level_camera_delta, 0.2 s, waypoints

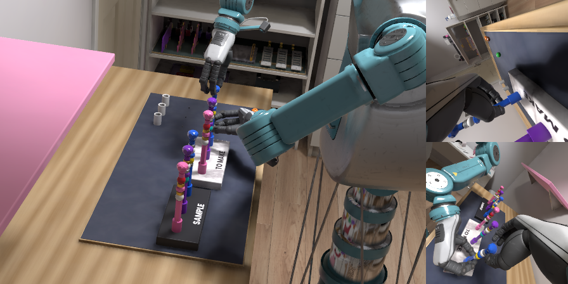R 82 741 1602, 0 100 1, -45 0 -90, 32, tips 15 23 124, 21 70 125, 4 70 126. L 87 858 1602, -92 37 11, -12 1 -99, 4, tips 13 -38 124, 19 -58 125, 2 -57 126. Base. Camera 939, 5 49 87, 99 -10 0

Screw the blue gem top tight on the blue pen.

R501501501500470500499t500500500i500500500m500500500 L500504499499500500496t503467483i500522490m502512494 B500500500
